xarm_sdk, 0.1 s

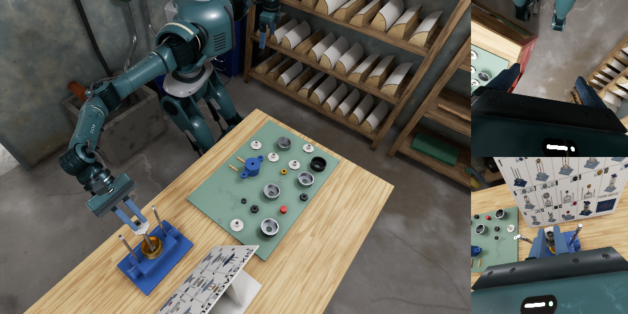R 258 -804 243, 73 -16 -67, -22 -98 0, 17. L 271 98 273, 0 0 -100, 0 100 0, 110. Base. Camera 599 -1000 937, -23 56 -79, 91 41 2
right.set_servo_cartesian([258.4, -803.6, 243.2, -179.9, -48.0, -12.7])
right.set_gripper_position(131)
left.set_servo_cartesian([271.3, 97.6, 272.8, -180.0, 0.0, -180.0])
left.set_gripper_position(850)
base.move(0.0, 0.0, 0.0)

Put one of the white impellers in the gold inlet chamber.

right.set_servo_cartesian([258.4, -803.6, 223.2, -179.9, -48.1, -12.8])
right.set_gripper_position(118)
left.set_servo_cartesian([271.3, 97.6, 272.7, -180.0, 0.0, -180.0])
